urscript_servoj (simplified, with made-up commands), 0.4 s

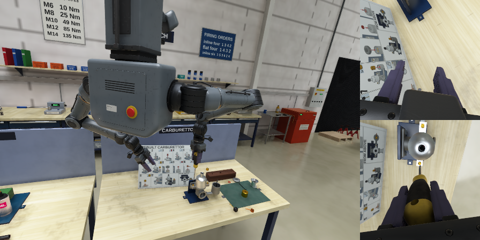R joints 92 44 -123 121 -62 -14 17, 354 -217 320, 0 0 -100, -55 -83 0, 34. L joints 12 50 -73 123 -13 -41 5, 262 56 236, 30 -50 -81, -95 -6 -31, 50. Torso joints 759. Base. Camera -579 -428 841, 90 33 -27, 37 -93 9
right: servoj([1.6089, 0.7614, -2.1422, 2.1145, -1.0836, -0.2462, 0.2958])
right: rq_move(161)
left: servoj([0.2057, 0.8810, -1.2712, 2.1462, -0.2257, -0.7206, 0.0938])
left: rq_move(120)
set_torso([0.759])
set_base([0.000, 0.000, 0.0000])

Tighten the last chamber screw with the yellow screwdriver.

right: servoj([1.5938, 0.7573, -2.1450, 2.1019, -1.0740, -0.2557, 0.2883])
right: rq_move(255)
set_base([0.000, 0.000, 0.0004])
